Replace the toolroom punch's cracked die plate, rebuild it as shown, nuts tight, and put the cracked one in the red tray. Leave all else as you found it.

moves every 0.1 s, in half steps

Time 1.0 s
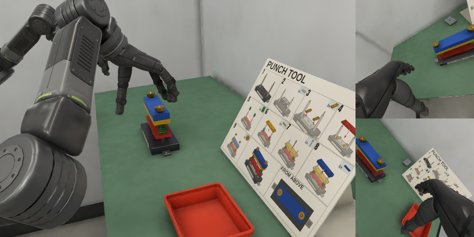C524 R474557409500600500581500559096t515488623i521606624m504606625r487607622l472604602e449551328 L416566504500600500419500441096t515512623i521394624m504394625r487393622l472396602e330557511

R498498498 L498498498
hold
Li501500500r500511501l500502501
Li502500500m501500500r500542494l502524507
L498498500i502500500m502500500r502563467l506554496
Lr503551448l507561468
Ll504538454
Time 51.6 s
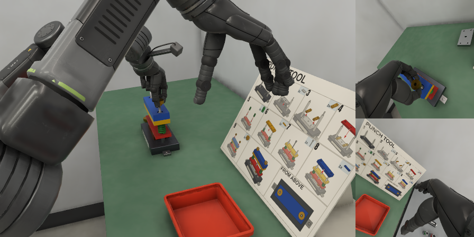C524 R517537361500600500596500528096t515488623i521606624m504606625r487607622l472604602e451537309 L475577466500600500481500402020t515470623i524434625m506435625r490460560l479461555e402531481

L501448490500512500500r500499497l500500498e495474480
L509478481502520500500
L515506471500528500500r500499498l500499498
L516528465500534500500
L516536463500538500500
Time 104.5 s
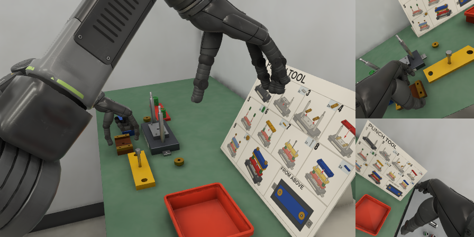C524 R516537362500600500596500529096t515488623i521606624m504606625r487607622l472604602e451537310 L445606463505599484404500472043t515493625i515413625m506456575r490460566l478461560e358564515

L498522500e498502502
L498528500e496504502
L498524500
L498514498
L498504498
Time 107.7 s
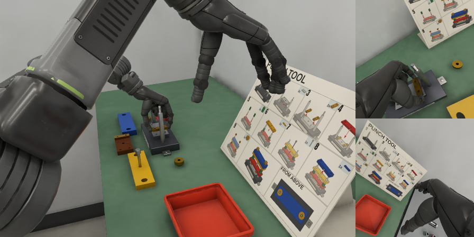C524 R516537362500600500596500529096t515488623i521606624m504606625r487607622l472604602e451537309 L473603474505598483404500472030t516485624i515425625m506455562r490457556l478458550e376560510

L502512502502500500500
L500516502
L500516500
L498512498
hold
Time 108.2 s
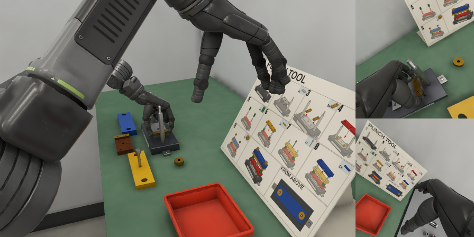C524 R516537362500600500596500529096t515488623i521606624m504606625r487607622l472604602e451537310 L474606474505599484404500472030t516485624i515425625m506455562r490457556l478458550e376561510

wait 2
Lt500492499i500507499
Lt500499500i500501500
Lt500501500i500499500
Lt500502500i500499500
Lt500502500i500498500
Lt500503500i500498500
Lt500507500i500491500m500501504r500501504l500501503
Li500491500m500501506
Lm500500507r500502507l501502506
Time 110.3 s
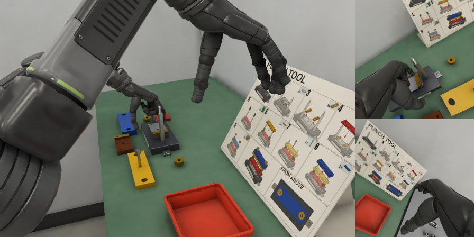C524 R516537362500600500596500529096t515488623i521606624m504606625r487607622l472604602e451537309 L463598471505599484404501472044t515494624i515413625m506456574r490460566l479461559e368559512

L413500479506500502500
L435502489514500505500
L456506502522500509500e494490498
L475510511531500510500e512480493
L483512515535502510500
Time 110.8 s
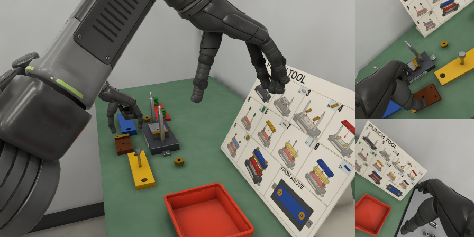C524 R516537362500600500596500529096t515488623i521606624m504606625r487607622l472604602e451537310 L448600470502600497404501472045t515494624i515413625m506456574r490460566l479461559e362558514

L483512517537502512500
L483514517539500512500
L483514517539500510500
L483512519537500510500
L483514519537500512500
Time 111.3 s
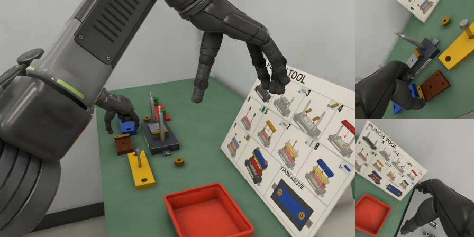C524 R516537362500600500596500529096t515488623i521606624m504606625r487607622l472604602e451537310 L443604477491594532404500472045t515494624i515413625m506456574r490460566l479461559e368555511

L483514519537500510500e529484486
L485512515532500508500
L489506513524500507500
L492502506516500505500
hold
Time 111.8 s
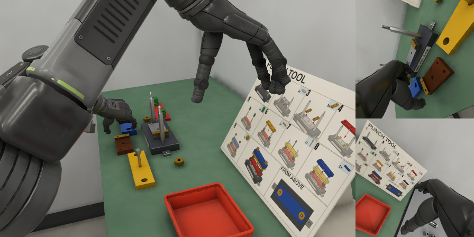C524 R516537362500600500596500529096t515488623i521606624m504606625r487607622l472604602e451537310 L440606481485583553404500472045t515494624i515413625m506456574r490460566l479461559e374552509

hold
hold
L498512500
L498526500
L498530500
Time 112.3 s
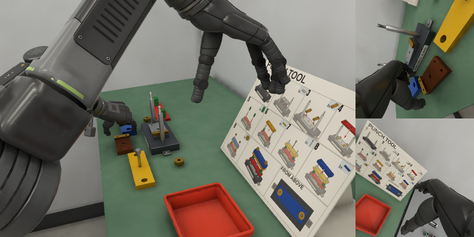C524 R516537362500600500596500529096t515488623i521606624m504606625r487607622l472604602e451537310 L440609482484582555404500472045t515494624i515413625m506456574r490460566l479461559e375554509

L498526500
L498516498
L498504498
hold
hold
Lt500495500i500505500
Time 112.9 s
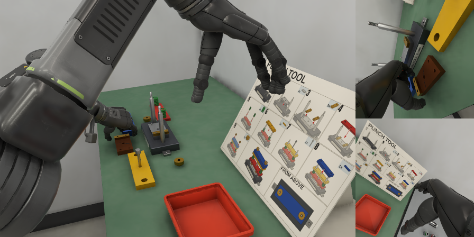C524 R516537362500600500596500529096t515488623i521606624m504606625r487607622l472604602e451537310 L440613482484582555404500472045t515494624i515413625m506456574r490460566l479461559e375555509

Lt500489500i500511500
Lt500489500i500512500
Lt500490500i500512500
Lt500496500i500502500
Lt501498499i501505499
Lt501492499i501510498m500500497r500500497l500499498
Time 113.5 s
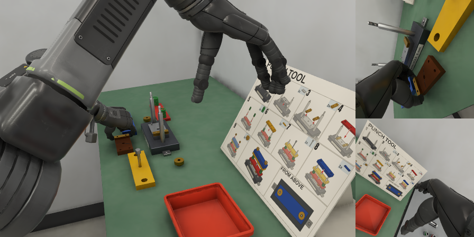C524 R516537362500600500596500529096t515488623i521606624m504606625r487607622l472604602e451537310 L440613482484582555404500472030t515485624i515424625m506456574r490460566l479461559e375555509

Lt501488498i501515497l501500497
L498486500t500487498i501513498m500500497r500500497l501499497
L500464500t501484498i502515498m500500497r500500497l501499498
L508450506m500500497l501499498
L521454515m500500497r500500497l500500498e496478494
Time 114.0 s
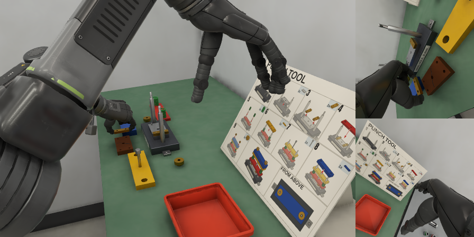C524 R516537362500600500596500529096t515488623i521606624m504606625r487607622l472604602e451537310 L441606483484582555404500472029t515485624i515425626m506456569r490459561l479460555e374554509

L543468524i501515497m500500497l500500498
L570482528m500500497r500499497l500500498
L588492529
L592496527m500500497r500499498l500499498
L581496522e549498475
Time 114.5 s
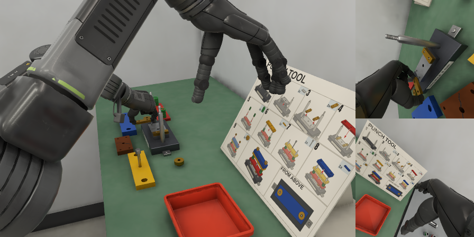C524 R516537362500600500596500529096t515488623i521606624m504606625r487607622l472604602e451537310 L461603490483582555404499472029t515485624i515425625m506456564r490459557l479459552e381552506

L563496517502500498500t500485498m500499498r500499498e539494478
L539496510
L516500505
hold
L498498500
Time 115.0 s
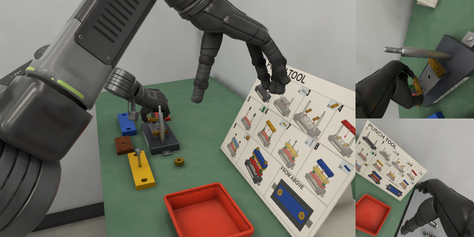C524 R516537362500600500596500529096t515488623i521606624m504606625r487607622l472604602e451537309 L468603492484582555404500472029t515485624i515425625m506455563r490458556l478459551e387551503

hold
hold
L498500498498502498500
L500506500
L500510500
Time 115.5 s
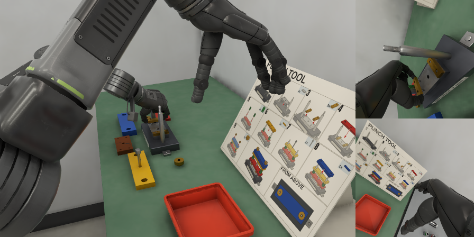C524 R516537362500600500596500529096t515488623i521606624m504606625r487607622l472604602e451537309 L468604492485582555404501473029t515485624i515425625m506455563r490458556l478459551e386552503

L500510500
L498510498
L498510498
L498506498
hold
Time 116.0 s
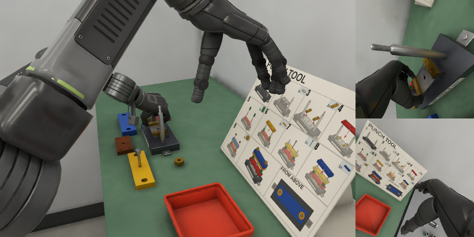C524 R516537362500600500596500529096t515488623i521606624m504606625r487607622l472604602e451537309 L468607492485582555404501473029t514485624i515425625m506455563r490458556l478459551e387553503

hold
L498498500t500492499i501508499
Lt501500500i500501500
Lt500501500i500499500
Lt500501500i500498500
Lt500502500i500498500
Lt500503500i500497500
Lt500508500i500491500m500501504r500500503l500500502
Lt500506500m500502507r500501504l500501503
L498498498t501503500m500502508r500502508l501503504
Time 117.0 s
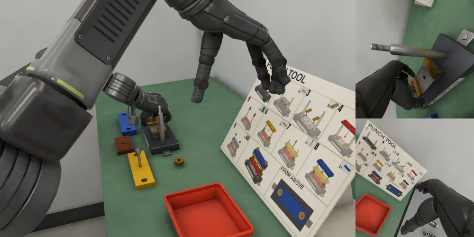C524 R516537362500600500596500529096t515488623i521606624m504606625r487607622l472604602e451537309 L468607492485582555404501473040t514492624i515417626m506456565r490458558l478459552e387553503

Lm500500506l501501505
L498488498m500499504
L498472500m500499503r500500502l500500503
L492460498r500500502
L482458495l500500502
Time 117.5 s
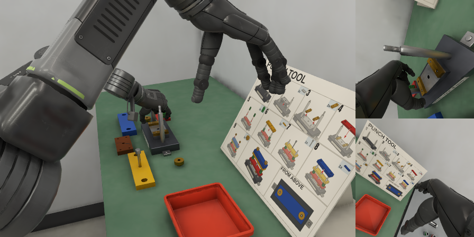C524 R516537362500600500596500529096t515488623i521606624m504606625r487607622l472604602e451537309 L468603492485582555404501473043t515493624i515414626m506456574r491460565l479461559e386552503

L461468488l500500501
L439482481e463490516
L421494478e457494518
L415498476e457500518
L423498478e461500516
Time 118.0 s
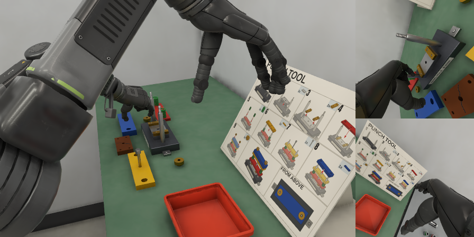C524 R516537362500600500596500529096t515488623i521606624m504606625r487607622l472604602e451537309 L452598488486582555404501473043t515493624i515414626m506456574r490460566l479461560e376550507

L443500483
L465500490
L486498495
hold
hold
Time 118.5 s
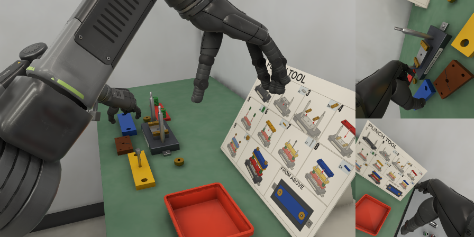C524 R516537362500600500596500529096t515488623i521606624m504606625r487607622l472604602e451537310 L444599485486582555404501473043t515493624i515414626m506456574r490460566l479461560e372550509

hold
hold
Lt500502500i501497500m500500504
Lt500508501i504490501m499495523
Lt500514500i506484500m498477542
Lt500516498i506485498m497446544
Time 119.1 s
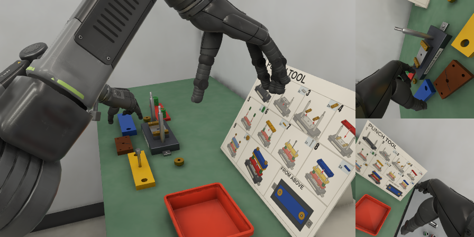C524 R516537362500600500596500529096t515488623i521606624m504606625r487607622l472604602e451537310 L444599485485582555404501473058t515501625i518403626m505452599r490460566l479461560e373550509

Lt500511498i506491498m499450528
Lm503460508
hold
hold
L498476498t500498500i500505501m501503499
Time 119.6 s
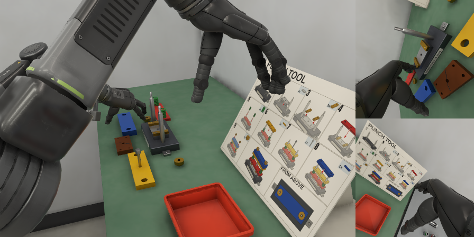C524 R516537362500600500596500529096t515488623i521606624m504606625r487607622l472604602e451537310 L444598485485582555404501473096t515512623i524394624m506395625r490460566l479461560e373550509

L498450498t500492501i500511501m500510500
L498420498t500487501i500514501m500512500
L498404500t500485501i500512500m500512500e491464488
L502400508496500500500t500495501i499500500m500502500e485464491
L507414522494500498500t500490500i499503500m500505500r500500498l500500498e484476495
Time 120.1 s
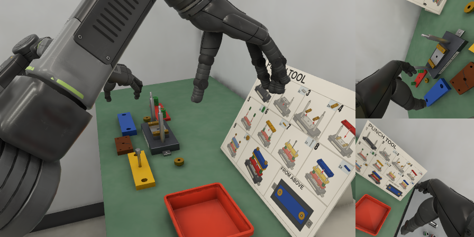C524 R516537362500600500596500529096t515488623i521606624m504606625r487607622l472604602e451537310 L445577486485583553404500473074t515498625i524408626m506408625r490460566l479461560e370543507

L516452545488500497500t500497500i500503500r499500500l501500500
L526484569480500495500t500495500i500503500m500503500r499500500
L532516584474500493500t500501500m500501500r500500501l500500501
L535534592474500491500i500501500
L537542596473500489500
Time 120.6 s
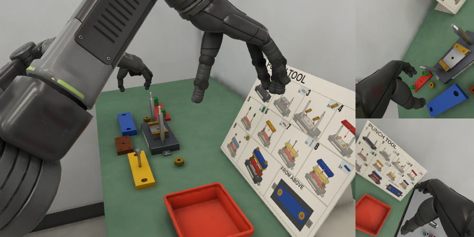C524 R516537362500600500596500529096t515488623i521606624m504606625r487607622l472604602e451537310 L453579505490593535404500473066t515493625i523412626m506412625r490460566l479461559e364550511

L537542594471500489500
L537542594471500489500e494526508
L537544594472500491500
L535546592474500491500
L535552586476498491500
